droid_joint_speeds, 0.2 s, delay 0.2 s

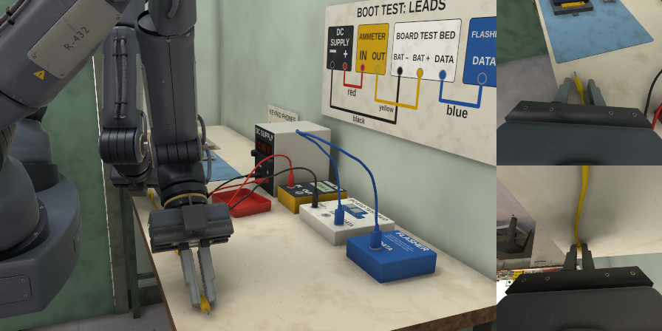R joints 6 44 13 129 -85 71 -7, 334 -307 16, 1 -67 -74, 100 1 0, 9. L joints -37 59 1 127 -72 68 -1, 326 165 15, 28 71 -64, 93 -37 0, 33. Torso joints 501. Base. Camera 215 -837 341, 31 91 -26, 95 -33 0

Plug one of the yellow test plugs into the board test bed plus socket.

[0.00, 0.00, 0.00, 0.00, 0.00, 0.00, 0.00, 1.00, 0.00, -0.02, 0.00, 0.02, -0.01, -0.02, 0.02, 1.00, 0.000, 0.000, 0.000, 0.00]
